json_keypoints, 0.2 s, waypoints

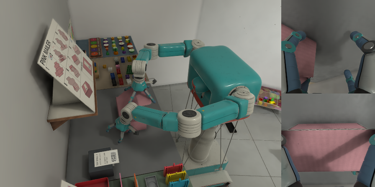R 495 -11 935, 1 1 -100, 70 71 1, 126, tips 0 -100 104, 103 0 101, 0 101 104, -100 0 105. L 637 133 834, 29 -25 -92, 6 97 -25, 109, tips 0 61 123, 62 0 123, 0 -62 123, -61 0 123. Base. Camera 659 878 1721, -15 -75 -64, -98 19 0
{"right": {"points": [494.2, -11.4, 1054.8, 443.6, -62.6, 934.2, 546.5, 41.1, 935.5], "thumb": [0.0, -100.4, 103.8], "index": [103.4, 0.0, 101.0], "middle": [0.0, 100.8, 103.8], "ring": [-99.8, 0.0, 104.8]}, "left": {"points": [601.9, 162.9, 945.0, 640.7, 195.2, 818.3, 632.6, 69.9, 850.1], "thumb": [0.0, 61.3, 123.3], "index": [61.6, 0.0, 123.3], "middle": [0.0, -61.6, 123.1], "ring": [-61.3, 0.0, 123.2]}, "base": [0.0, 0.0, 0.000]}

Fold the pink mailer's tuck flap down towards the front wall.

{"right": {"points": [502.2, -10.5, 1036.3, 450.4, -62.1, 916.4, 554.2, 40.7, 916.3], "thumb": [0.0, -101.3, 102.8], "index": [100.4, 0.0, 104.0], "middle": [0.0, 101.4, 103.1], "ring": [-101.3, 0.0, 103.2]}, "left": {"points": [601.2, 162.4, 944.4, 640.2, 194.4, 817.8, 631.2, 69.5, 849.3], "thumb": [0.0, 61.4, 123.3], "index": [61.3, 0.0, 123.0], "middle": [0.0, -61.7, 123.1], "ring": [-61.6, 0.0, 123.1]}, "base": [-0.2, 0.0, 0.000]}
